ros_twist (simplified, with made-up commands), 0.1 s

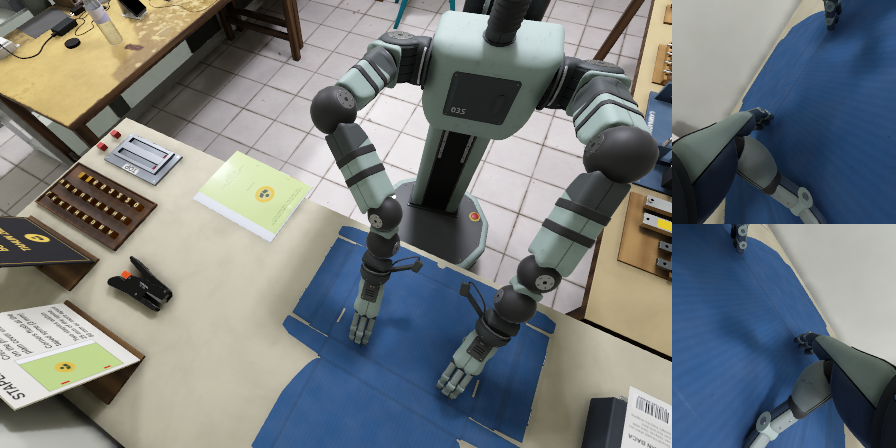R 626 -108 801, 8 -1 -100, 100 0 8, 81, tips 12 -31 88, 18 110 90, 3 111 91, -11 111 88. L 665 98 801, 8 -2 -100, -94 34 -9, 81, tips 13 32 88, 17 -110 90, 3 -111 91, -10 -111 88. Base. Camera 821 -71 1606, -44 -21 -87, -33 94 -6

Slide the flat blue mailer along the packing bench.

right_twist: {linear: {x: -0.030, y: -0.016, z: -0.004}, angular: {x: 0.00, y: 0.00, z: 0.00}}
right_gripper: {position: 0.080}
right_thumb: {thumb_x: 0.000, thumb_y: 0.000, thumb_z: 0.000}
right_index: {index_x: 0.000, index_y: 0.000, index_z: 0.000}
right_middle: {middle_x: 0.000, middle_y: 0.000, middle_z: 0.000}
right_ring: {ring_x: 0.000, ring_y: 0.000, ring_z: 0.000}
left_twist: {linear: {x: -0.023, y: -0.022, z: -0.008}, angular: {x: 0.00, y: 0.00, z: 0.00}}
left_gripper: {position: 0.081}
left_thumb: {thumb_x: 0.000, thumb_y: 0.000, thumb_z: 0.000}
left_index: {index_x: 0.000, index_y: 0.000, index_z: 0.000}
left_middle: {middle_x: 0.000, middle_y: 0.000, middle_z: 0.000}
left_ring: {ring_x: 0.000, ring_y: 0.000, ring_z: 0.000}
cmd_vel: {linear: {x: 0.000, y: 0.000}, angular: {z: 0.00}}
